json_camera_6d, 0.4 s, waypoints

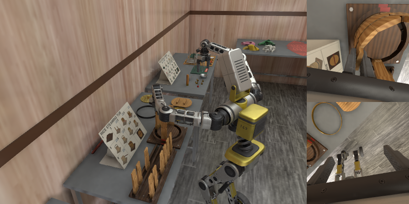R 410 -274 1886, 4 87 50, 76 -35 54, 110. L 31 84 1752, 4 87 50, 84 24 -48, 10. Base. Camera 1117, -4 -87 -50
{"right": {"position": [0.410, -0.274, 1.886], "rotation": [-0.643, -0.357, 0.677, 0.765, -0.347, 0.543], "gripper": 0.110}, "left": {"position": [0.031, 0.084, 1.752], "rotation": [0.536, -0.440, 0.720, 0.843, 0.236, -0.483], "gripper": 0.010}, "base": [0.000, 0.000, 0.000]}

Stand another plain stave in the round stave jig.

{"right": {"position": [0.410, -0.274, 1.886], "rotation": [-0.643, -0.358, 0.677, 0.765, -0.347, 0.543], "gripper": 0.110}, "left": {"position": [0.031, 0.092, 1.757], "rotation": [0.537, -0.441, 0.719, 0.843, 0.236, -0.484], "gripper": 0.000}, "base": [0.000, 0.000, 0.000]}
